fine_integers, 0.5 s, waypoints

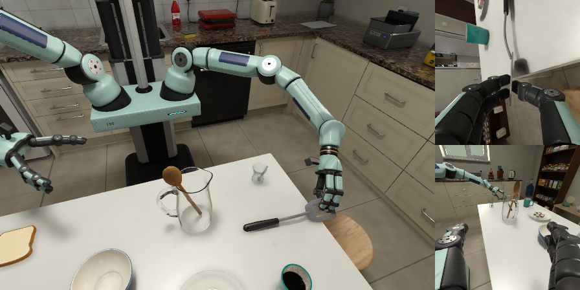R 551 -269 231, 38 88 -29, 91 -40 -3, 152, tips 0 -92 177, 15 90 178, -15 90 178. L 839 521 46, 72 -43 -55, -56 11 -82, 0, tips 0 17 174, 15 -1 176, -15 -5 176. Camera 1151 3 720, -71 25 -66, 32 95 2
55056,-26946,23142,-17699,-11276,-12828,15230,0,-9175,17672,1517,9013,17823,-1517,9013,17823,83947,52150,4597,-14268,20158,-12190,0,0,1662,17440,1517,-145,17585,-1517,-476,17575

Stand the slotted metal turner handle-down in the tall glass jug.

55014,-26982,23168,-17696,-11276,-12834,15230,0,-9174,17672,1517,9012,17824,-1517,9012,17824,85321,47168,23672,-10389,21277,-8424,0,0,193,16818,1517,995,17046,-1517,636,17058
